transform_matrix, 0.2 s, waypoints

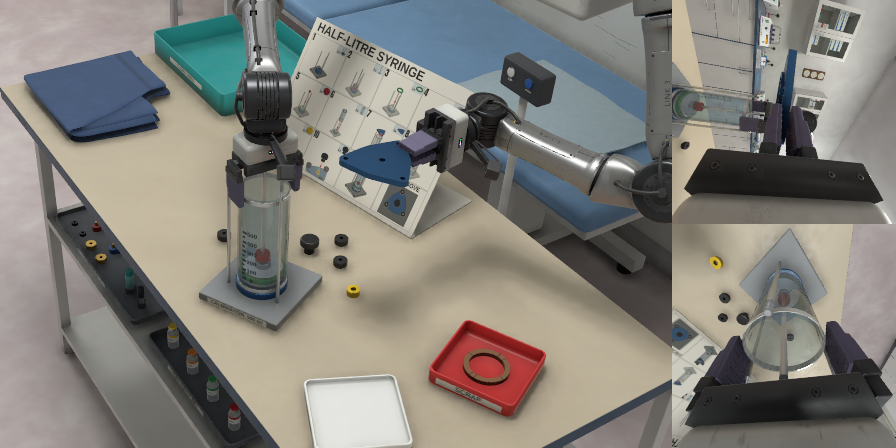R 567 -67 222, 0 0 -100, 99 -15 0, 94. L 387 84 305, 100 1 0, 0 0 100, 10. Base. Camera 1433 1037 1191, -55 -59 -59, -76 65 6
right matrix: 0.147 0.989 -0.002 0.567 0.989 -0.147 -0.002 -0.067 -0.002 -0.001 -1.000 0.222; gripper: 0.094
left matrix: -0.007 0.002 1.000 0.387 1.000 -0.001 0.007 0.084 0.001 1.000 -0.002 0.305; gripper: 0.010
base: 0.000 0.000 0.000

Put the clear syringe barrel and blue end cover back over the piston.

right matrix: 0.148 0.989 0.001 0.568 0.989 -0.148 -0.002 -0.066 -0.002 0.001 -1.000 0.241
left matrix: -0.007 -0.003 1.000 0.387 1.000 -0.001 0.007 0.084 0.001 1.000 0.003 0.306; gripper: 0.000
